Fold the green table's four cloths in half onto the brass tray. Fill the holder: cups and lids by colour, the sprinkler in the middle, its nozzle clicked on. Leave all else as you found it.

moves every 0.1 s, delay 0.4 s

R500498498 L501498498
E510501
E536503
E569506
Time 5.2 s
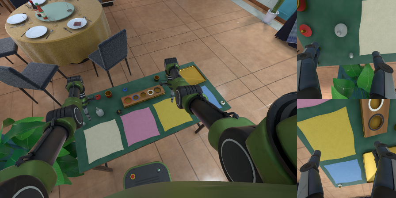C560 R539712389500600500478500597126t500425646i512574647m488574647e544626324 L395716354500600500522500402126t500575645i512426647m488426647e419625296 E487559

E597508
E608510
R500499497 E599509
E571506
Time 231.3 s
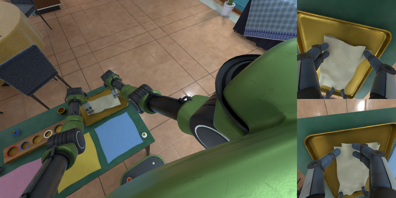C561 R435721385508599485549483415028t500477645i512522647m488522646e494628320 L390721357507599491440512579086t500552645i512449647m488449647e425631272 E468560

hold
R501494499 L501494498
R501489499 L501489498
R501484499 L501484499
R501483498 L501483499
R501487498t500501500 L501487499
hold
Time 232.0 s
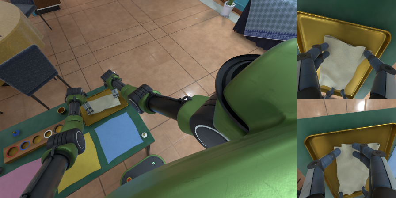C561 R435721385509598485549483415028t500477645i512522647m488522646e494628320 L390720357507599490440512579086t500552645i512449647m488449647e425632272 E468560

hold
hold
hold
hold
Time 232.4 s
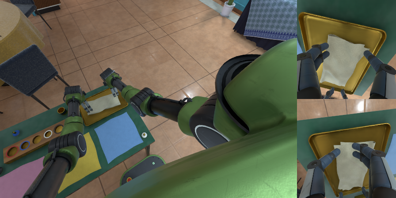C561 R435716385508599485549483415029t500476646i512522647m488522646e496631318 L390716357508599490440512579086t500553646i512449647m488449647e426634270 E468560

R505494491501500500500t500492500i500508500m500508500 L505494492501500501500t500492500i500508500m500507500
R509488483502499501500t500484500i500516500m500516500 L510488484502501501500t500488500i500511500m500511500
R514481472504499502500 L517481474503502502500t500488500i500511500m500511500
R518475464505499503500 L522476466503503502500t500497500i500502500m500502500
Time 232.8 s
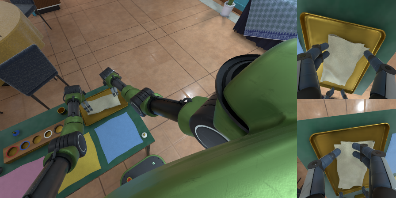C561 R435716385509598485549483415028t500477646i512522647m488522646e496631318 L390715357508599490440512579086t500553646i512449647m488449647e426634270 E468560

R521474458505499503500 L525475460503503502500t500488499i500509499m500509499
R523476455506498503500 L527477458503503502500t500497500i500502500m500502500
R524481454506498503500 L527482457503503502500t500489498i500509499m500509499
R525487453505498503500 L528488456503503502500t500503500i500499500m500499500
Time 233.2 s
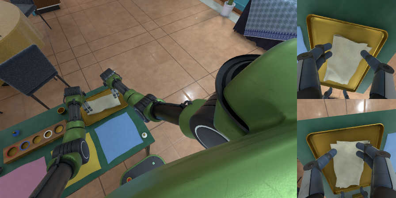C561 R438713380508599487550485415052t500465646i512534647m488534647e502638311 L392712352506599492440510580067t500543646i512458647m488458647e429640262 E468560

R525493453503499502500 L529493455502503502500m500499500
R526497453502500501500 L529497454
R527499453501500501500 L529499453
R527500453 L528500454500501500500
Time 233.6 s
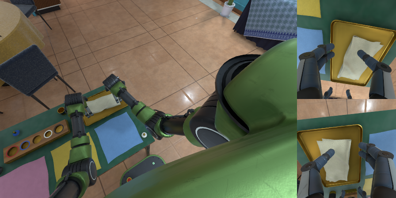C561 R443705369504600493551492415059t500461646i512537647m488538646e514650296 L399705342504600496443506582056t500536645i512463647m488463647e436651246 E468560

R527500453 L528501454501502500500
R528501454501500500500 L528501454
R528501454 L528501454
R528502454501500501500 L528501454500501501500
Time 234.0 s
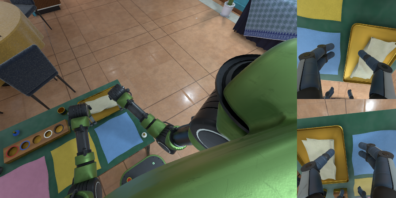C561 R453703352501600498552498415059t500461646i512537647m488538646e527656282 L410703325501600498445502583059t500538645i512462646m488463647e443656229 E468560

R526501457 L526502457500501501500
R524502461 L523503461
R519502470500500500500 L518502469501501500500
R514502479 L513502478
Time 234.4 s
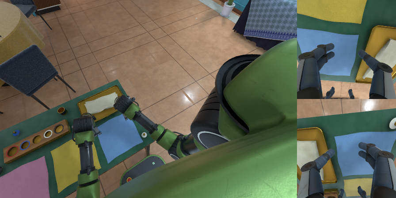C561 R462703336501600499552499415059t500461646i512537647m488538646e540658271 L419703310501600500446501584059t500539645i512462646m488462647e448658212 E468560

R508501489 L507501488
R504500495500500500500 L503500494
hold
hold
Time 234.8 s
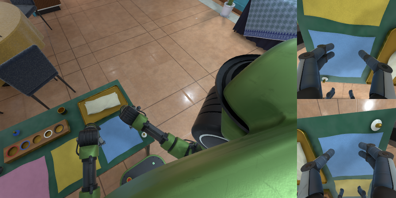C561 R470704323500600500552500415059t500461646i512537647m488538646e553657264 L427704297500600500447500585059t500539645i512462646m488462647e450657197 E468560

hold
hold
hold
R499500500 L501501500
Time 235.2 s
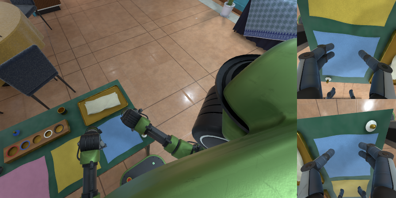C561 R472704321500600500553500415059t500461646i512537647m488538646e556656263 L429704294500600501448499585059t500539645i512462646m488462647e450656193 E468560

hold
hold
R500500499
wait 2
R500505499 L500504499
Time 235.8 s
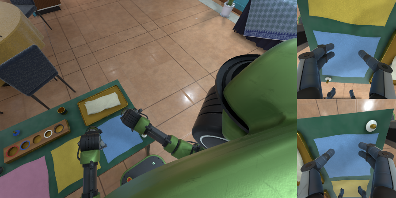C561 R472704321500600500553500415059t500461646i512537647m488538646e555656263 L429705294500600501448500585059t500539645i512462646m488462647e450656193 E468560

R500510499 L500510500499500500500
R499518499 L499518500
R499523499 L499523500
R498527499 L499526499
R499527499499500500500 L499526499499500500500
R499526499 L499525499
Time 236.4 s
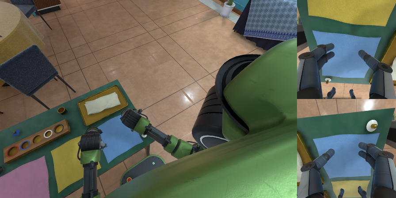C561 R472706321500600500553500415059t500461646i512537647m488538646e555656263 L429706294500600500448500585059t500539645i512462646m488462647e450656194 E468560

R499523499 L499523500
R499518499500500500500 L499518500
R499513499 L500513499
hold
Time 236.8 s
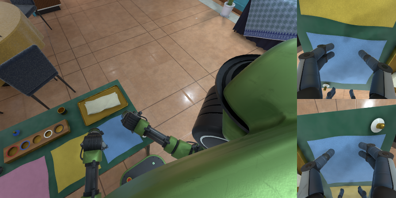C561 R471714320500600499553499415059t500461646i512537647m488538646e555656263 L429714294500600499448501585059t500539645i512462646m488462647e450656194 E468560

hold
L500500499500500499500
hold
hold
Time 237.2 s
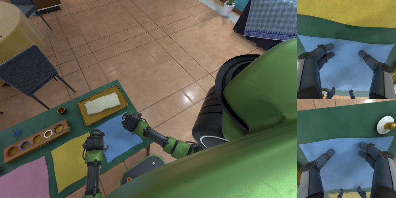C561 R471721320501600499553499415059t500461646i512537647m488538646e554656264 L428721294500600498448501585059t500539645i512462646m488462647e450656195 E468560

hold
R500500500 L501500499
R500501499 L501501499
L501503499
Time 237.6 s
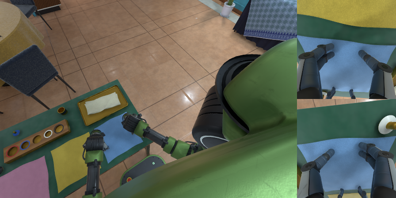C561 R470722320501600499553499415059t500461646i512537647m488538646e554657264 L428722294501600498448502585059t500539645i512462646m488462647e450656195 E468560

R501501499 L500504499
R501501500 L500504500
R501501500 L500503500
R500501499 L501504499
R500501499 L501503499
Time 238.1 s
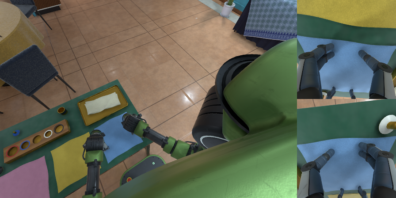C561 R470722320501600499552499415059t500461646i512537647m488538646e554656264 L428722294501600498448502585059t500539645i512462646m488462647e450656195 E468560

Lt500502501
R500501500
Ri500501500
Lt500503501
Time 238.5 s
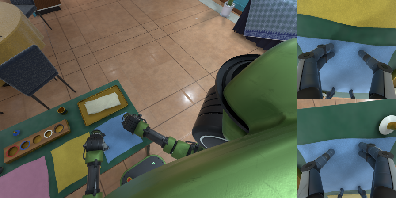C561 R470723320501600499552499415059t500461646i512537647m488538646e554657264 L428723294501600499448501585059t500538645i512462646m488462647e450656196 E468560

hold
Rt500499500 Li500501501
Lt500503501
Lt500504501
R500502500
Ri500501500 Lt500504500
R500503500
hold
Ri500501500 Li500499500
Rt500498500
hold
Li500499499
hold
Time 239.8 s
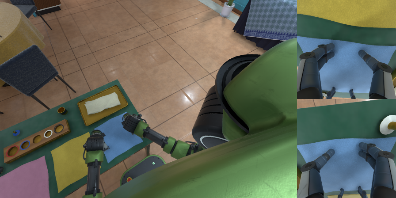C560 R470723321500600499552499415059t500462645i512538646m488538646e554657264 L428723294501600499448501585059t500539645i512463647m488462647e450656196 E468560

Rt500508500i500492500m500492500 Lt500493500i500508500m500508500
Rt500512500i500488500m500488500 Lt500488500i500512500m500512500
Rm500488500 Lm500512500
R501502499t500498500i500488500m500488500 Lt500501500i500512500m500512500
Ri500488500m500488500 L501503497i500512500m500512500
Ri500488500m500494500 Lt500495499i500502499m500503499
Ri500501500m500495500 L501503498499500500500t500482496i500508497m500508497
Rt500505500i500496499m500497499 L500502500t500471492i500514495m500514494
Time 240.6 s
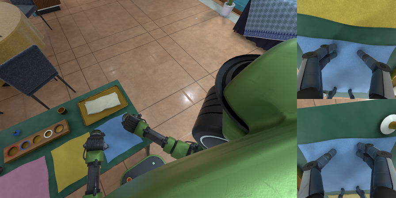C561 R470723321500600499552499415046t500467646i512532647m488529647e554657264 L428723295500600500448501585046t500534646i512471646m488471647e450656196 E468560

Rt500516497i500489497m500490497 L500502500t500472491i500517495m500516494
Rt500525493i500481494m500483493 L500502500t500480493i500515495m500515495
Rt500526491i500479493m500482493 Lt500488497i500512497m500511497
R501501499t500520493i500483494m500485494 L501501499t500492498m500509498
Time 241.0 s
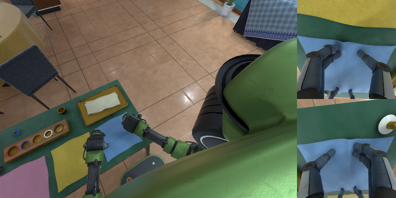C560 R470723320501600499552499415043t500463645i512526647m488520647e553657265 L428723295501600499448501585036t500532645i512477646m488480646e450656196 E468560

R501501499t500512497i500488497m500489497 L500502499t500494499i500508499m500508499
Rt500508499i500492499 L500503499t500495500i500507499m500507499
R501503500t500506499i500494500m500492499 Lt500498501i500505500m500504500
Rt500505499i500495499m500493499 Lt500500501i500503500m500502500
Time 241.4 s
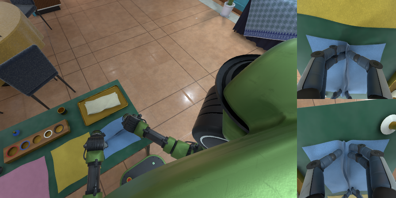C561 R470724320501600499552499415006t500485640i512511642m488506641e554657264 L428724294501600498448502585000t500508639i512490642m488492642e450656195 E468560

R501503500t500501501i500497500m500495500 Lt500502502i500501500m500501500
Rt500499502i500500501m500498501 Lt500503503i500500501m500500501
Rt500497502i500501501m500500501 L500503499t500504502i500499501m500499501
R500503500t500497502i500502501m500501502 Lt500504502i500498502m500498502
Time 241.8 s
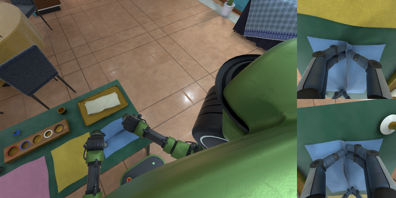C561 R470724321500600499553499415000t500489640i512506643m488503642e554657264 L428724295501600499448501585000t500509641i512491644m488492644e450656196 E468560

R500502500t500496502i500502501 L500503499
Rt500496502i500503502m500502502 Lt500505502
hold
Rt500496502 L500503499
R500503500t500496502m500501501 Lt500504502i500497502
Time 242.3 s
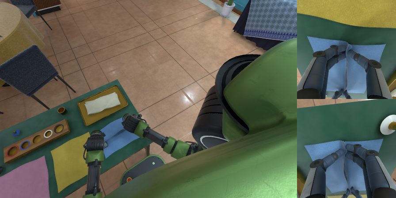C561 R470724321500600499553499415002t500486643i512506644m488503644e554657264 L428724295501600499448501585002t500511643i512491645m488493645e450656196 E468560

Lm500497502
L500502499t500504502
R501502500m500501501
Rt500496501 L500503499
Li500498501m500498501
Rt500497501
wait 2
Rt500503499i500499500m500497499 Lt500498500i500502500m500502500
Rt500511496i500493497m500491496 Lt500490496i500508497m500508497
Rt500519491i500486494m500485493 Lt500482491i500514494m500514493
Rt500520490i500485493m500484492 Lt500480489i500517492m500516492
R500501500 L500502500
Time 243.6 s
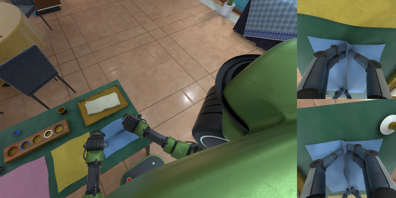C561 R470723321500600499553499415005t500483644i512507645m488504645e554657264 L428723294501600499448501585003t500512644i512491645m488493645e450656196 E468560

hold
R500502500m500484492
hold
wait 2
R499496500 L501497500
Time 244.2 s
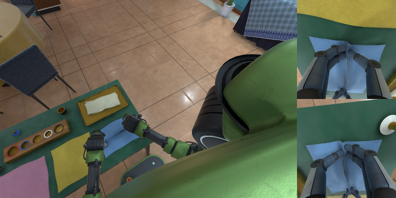C561 R470724320500600499553499415000t500487643i512502643m488502644e554657264 L428724294501600498448502585000t500511643i512492645m488494645e450656196 E468560

R498489499 L502490501
R497480499 L502481502
R497472499501500500500 L501473502501500501500
R497469501502500500500 L500469502502500501500
R497468503502500501500 L498468503502500501500
R496468506502500501500 L497468505503500501500
R496468508502500501500 L496468507
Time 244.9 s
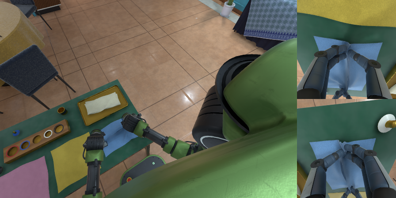C561 R470720320501600499553499415000t500488643i512502643m488500644e554657264 L429720294501600498448502585000t500511643i512493645m488494645e450656195 E468560

R495469509502500501500 L495469509502500501500
R494469510502500501500 L494469510502500501500
R493470511502500501500 L493470512502500501500
R492471513502500501500 L492471513502500501500
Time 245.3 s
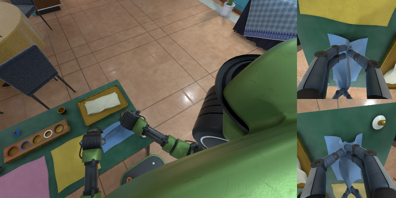C561 R468709322500600501553501415000t500488642i512502643m488500644e554657264 L428709296499600501448499585000t500511643i512493645m488494645e450656195 E468560

R491473515 L491473515
R490475517502500501500 L490475516501500501500
R490477517 L490477517501500501500
R490480516 L490480516
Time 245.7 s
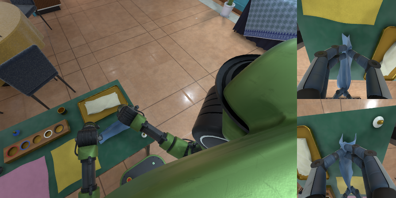C561 R466699325498600503553504415000t500488642i512502643m488500644e551657265 L426699300498600504448496585000t500511643i512493645m488494645e450657198 E468560

R492485512 L492484512501500501500
R495489509501500500500 L495489509
R498494504
L499497502
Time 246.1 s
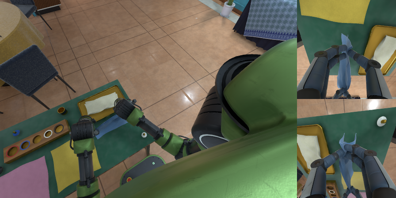C561 R463690331497600505553506415000t500488642i512502643m488500644e545658268 L422691305497600505448495585000t500511643i512493645m488494645e449657205 E468560

hold
hold
hold
hold
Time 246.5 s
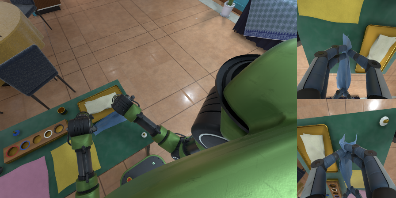C561 R461687334497600506553506415000t500488642i512502643m488500644e541658271 L420687309497600505448494585000t500511643i512493645m488494645e448658209 E468560

hold
hold
hold
hold
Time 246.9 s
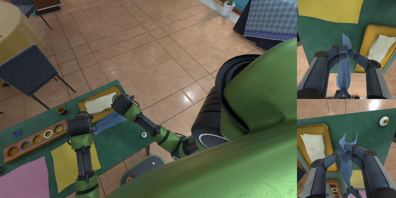C561 R461687334497600506553506415000t500488642i512502643m488500644e541658271 L420687309497600505448494585000t500511643i512493645m488494645e448658210 E468560

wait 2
R496498507501500501500 L496499507501500501500
R490498516 L491498515
R483497527502500502500 L484497527502499501500
R479497535502500502500 L479496535503499501500
R476497540503500502500 L476496540503500502500
R475497541503500502500 L475496541504500502500
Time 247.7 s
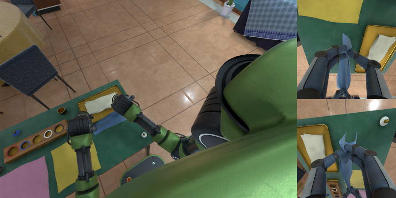C561 R461687334497600506553507415000t500488642i512502643m488500644e541658271 L420687309497600506448493585000t500511643i512493645m488494645e448658210 E468560

R475497541504500502500 L475497541504500502500
R475497541504500502500 L475497541504500502500
R476498541504500503500 L475498541503500503500i500515493
R476498541 L474498541504500503500
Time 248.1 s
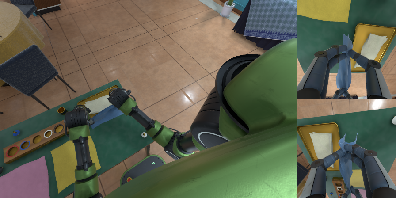C561 R454686345495600508552509415000t500488642i512502643m488500644e533657277 L413686320495600508447491585000t500510643i512493645m488495645e446657220 E468560

R475499542503500503500 L475499541
R475499542504500503500 L475499541504500502500
R475501541505500503500 L475500541504500503500
R476502541505500503500 L475502541505500503500
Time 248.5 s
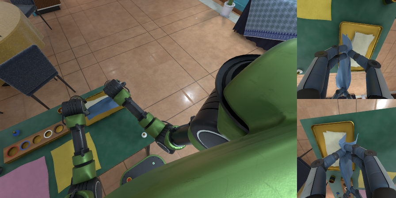C561 R445686359493599512552514416000t500488642i512502643m488500644e523655285 L405686334493599512448486584000t500510643i512493645m488495645e442655233 E468560

R476504540505500503500 L475505540505500503500
R476507540505500503500 L476507540506500503500
R477508537505500503500 L477508537505500503500
R480508534504500503500 L479508533505500503500
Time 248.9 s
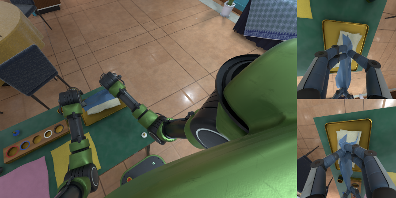C561 R436686373490598515552518416000t500488642i512502643m488500644e515651294 L396686348491598515448482584000t500510643i512493645m488495645e437651244 E468560

R485507526504500502500 L484506526
R490505518503500502500 L489504518503500502500
L495502509
R498500503
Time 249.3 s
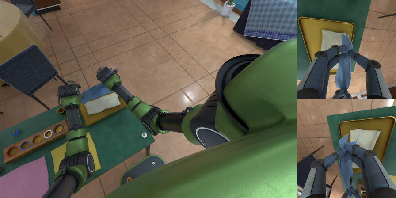C561 R428688387487597520551524417000t500488642i512502643m488500644e507645302 L387688362488597520449476583000t500510643i512493645m488495645e433646255 E468560

L500499500
hold
hold
hold
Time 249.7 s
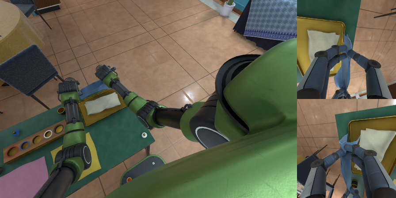C561 R424690395485596523550527418000t500488642i512502643m488500644e503641307 L383690369486596523449473582000t500510643i512493645m488495645e430642260 E468560

hold
hold
hold
hold
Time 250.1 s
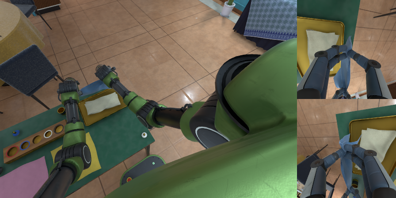C561 R423690395485596524550528418000t500488642i512502643m488500644e503641307 L382690370485596524450472582000t500510643i512493645m488495645e430642261 E468560

hold
hold
hold
R498499503501500501500 L498499503502500501500
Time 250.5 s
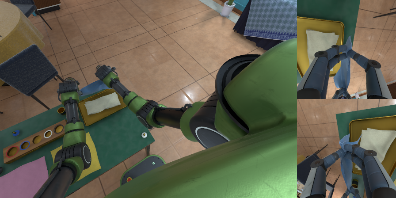C561 R423690395485596524550528418000t500488642i512502643m488500644e503641307 L382690370485596524450472582000t500510643i512493645m488495645e430642261 E468560

R495499508503500501500 L495500508503500501500
R491501514505500503500 L492502514505500503500
R489504518507500504500 L489504518506500504500
R488507520508500505500 L488508520508500505500
R489511520509500505500 L488510520509500505500
R490515517509500505500 L490516517509500505500
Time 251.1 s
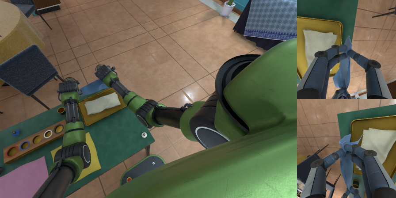C561 R422691397484595525550530419000t500488642i512502643m488500644e502641308 L381691372484595526450470581000t500510643i512493645m488495645e429641261 E468560

R492519513508500505500 L492519513508500505500
R495521507507500504500 L495522507507500504500
R499521502505500504500 L499521502506500503500
R505516492 L505515492504500502500
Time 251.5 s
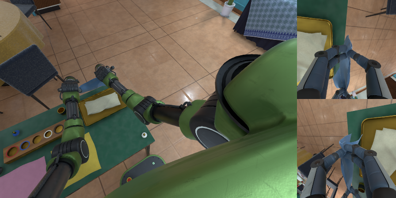C561 R418694404480592534548539422000t500488642i512502643m488500644e500638311 L377694379479592534452461578000t500510643i512493645m488496645e428638265 E468560

R510508483502500501500 L511508483
R514502476 L515502476
R516499473 L516499474
R517499473 L516499474
